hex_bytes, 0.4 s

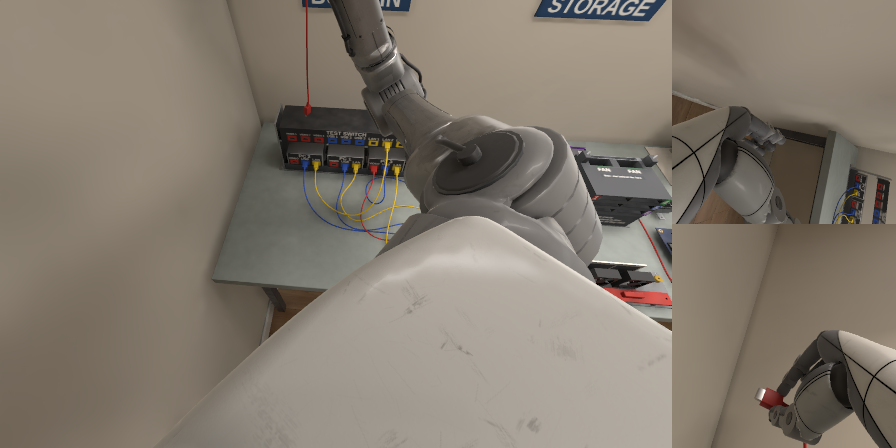R -87 17 638, -53 48 70, 5 -81 59, 4, tips 17 37 133, 18 67 134, 7 49 68, -12 46 60. L -267 700 -128, 40 -15 90, 56 -74 -38, 104, tips 9 10 133, 25 -112 135, 6 -113 135, -11 -113 131. Base. Head -47 59. Camera 751, 0 85 52, 100 0 0

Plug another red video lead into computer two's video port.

BFA5958FB7BA7E1809FFF8008008008008008008008008008008008008007FF7FC800800800000800800800800800800800800800800800800800800800800800
